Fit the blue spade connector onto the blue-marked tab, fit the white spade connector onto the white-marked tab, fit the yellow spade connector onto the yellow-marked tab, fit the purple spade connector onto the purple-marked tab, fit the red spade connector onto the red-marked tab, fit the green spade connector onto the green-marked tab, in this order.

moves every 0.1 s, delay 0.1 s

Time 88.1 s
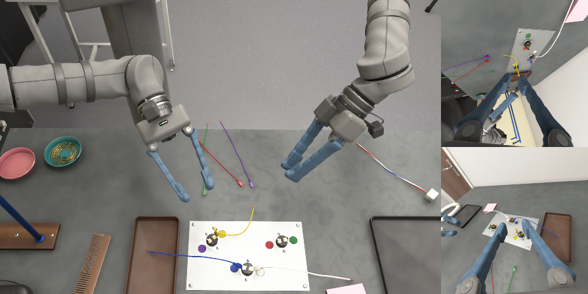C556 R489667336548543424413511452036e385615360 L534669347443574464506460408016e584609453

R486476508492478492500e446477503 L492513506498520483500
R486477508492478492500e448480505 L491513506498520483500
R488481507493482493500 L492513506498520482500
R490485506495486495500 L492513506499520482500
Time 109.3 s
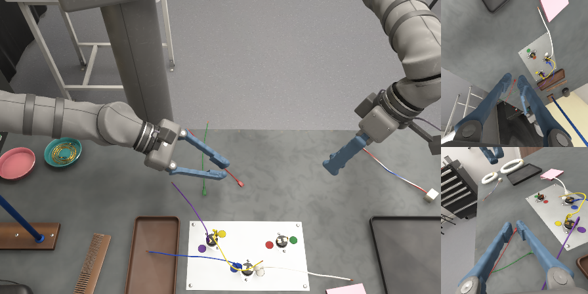C556 R503683359588545485475518405010e371619362 L555662348462592493437469429016e574612435

R469452491493513483500e444553536
R462454484491514486500e447545537
R458458480490515488500e451537537
R457463479490514491500e457530535
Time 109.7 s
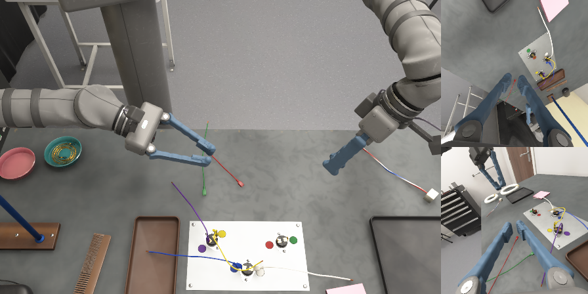C556 R494669358591529471466516408010e354635371 L555662348462592493437469429016e574612435

R459469480490513493500e463524532
R464475483492511495500e470518527
R472481487493509496500e478513521
R482487491e486508514
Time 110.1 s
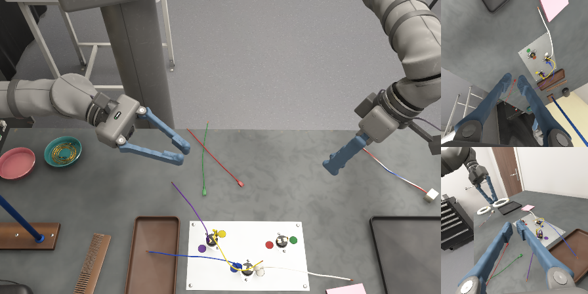C556 R482659352588519457455511412010e342642381 L555662348462592493437469429016e574612435

R490493495
hold
R498499499499501500500
R500500500
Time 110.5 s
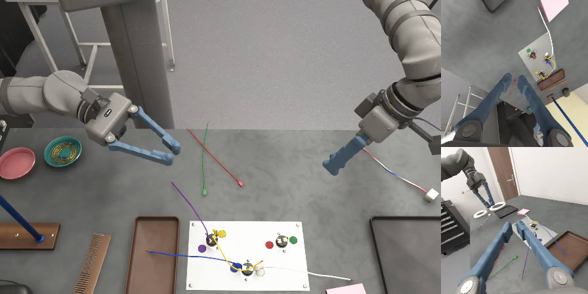C556 R479657350587516453452509413010e339644384 L555662348462592493437469429016e574612435

hold
hold
R500500500500500500526 L494504502500500498500
L486508504500501496500
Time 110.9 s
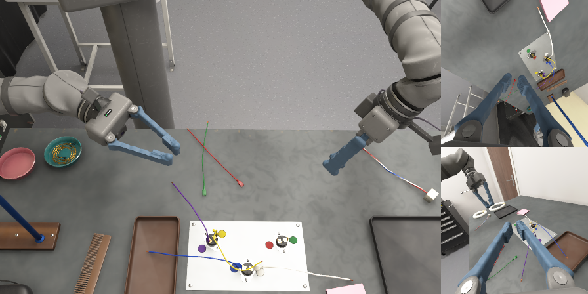C556 R479657350587516453451508413010e339644384 L555662348462592493437469429016e574612435

L472516507499502491500
L460523509499502488500
L450528511498503485500
L445531513498503484500
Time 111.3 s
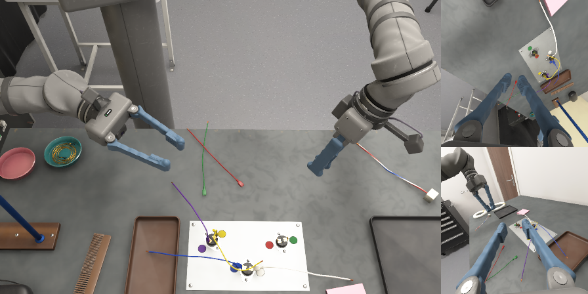C556 R479657350587516453451508413036e339644384 L547667350470595493433474430016e575613437

L444532513498503483500
L443533514498503483500
L446534513498503483500
L452535512498503484500
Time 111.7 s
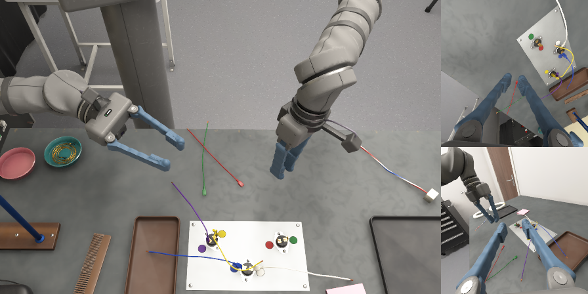C556 R479657350587516453451508413036e339644384 L530677354488599492428485433016e573617436

L460536509498503485500
L469537507499502487500
L477532505499502490500
L484525504499502492500
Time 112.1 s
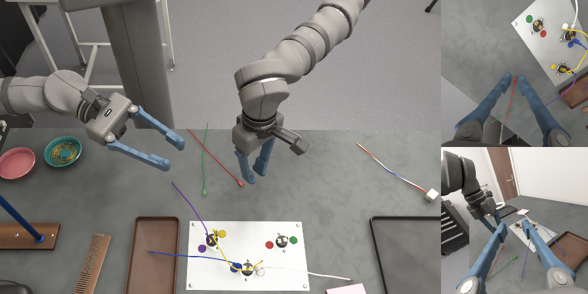C556 R479657350587516453451508413036e339644384 L518688357503599490424496435016e568621430

L491515502
hold
hold
hold
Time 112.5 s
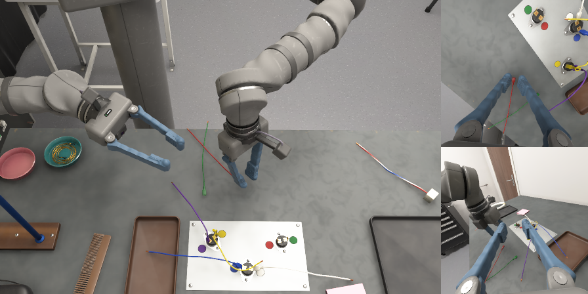C556 R479657350587516453451508413036e339644384 L515693358509599489423500436016e565624427

hold
L500505500
L500511500
L500518500
L499522499501501500500
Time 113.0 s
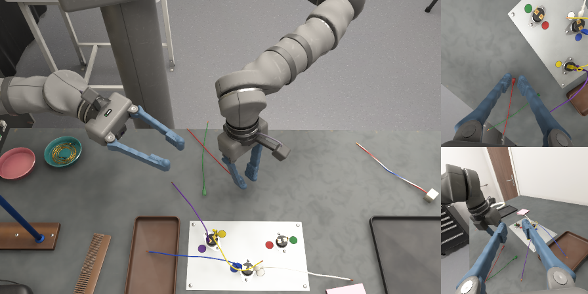C556 R479657350587516453451508413036e339644384 L515695358509599489423500436016e564625427

L500521499
L500519499
L500515500
L500511500
